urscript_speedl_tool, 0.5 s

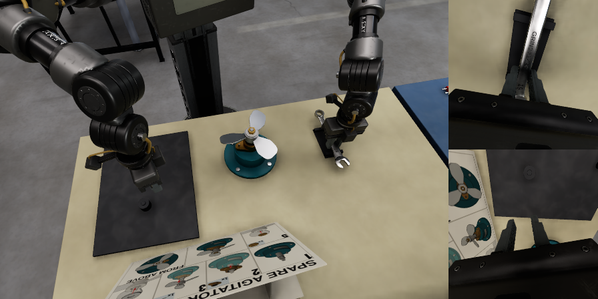R -199 555 259, 0 100 0, -43 0 90, 28. L 320 708 451, 0 100 1, 99 0 15, 20. Camera 732, -4 85 53, 100 5 0

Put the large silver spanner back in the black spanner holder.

speedl(in_tool([0.000, 0.000, 0.000, 0.00, 0.00, 0.00]), a=5) # right
rq_move(189) # right
speedl(in_tool([0.000, 0.000, 0.016, 0.00, 0.00, 0.00]), a=5) # left
rq_move(233) # left
